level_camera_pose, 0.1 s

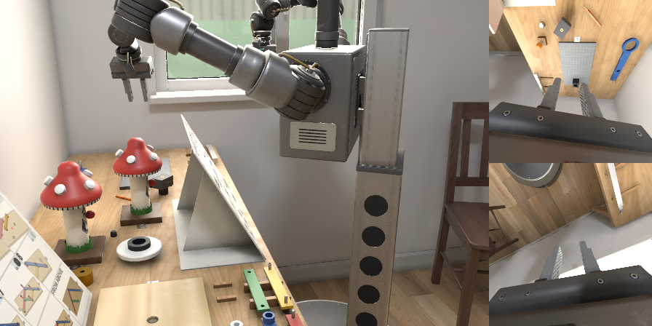R 68 205 1812, 0 100 0, -100 0 5, 33. L -317 207 1336, 2 92 38, -100 1 5, 35. Camera 518, 0 30 95, 100 1 0
R517551703500600500400500505033 L421552584502592538400501505035

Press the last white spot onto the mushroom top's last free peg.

done
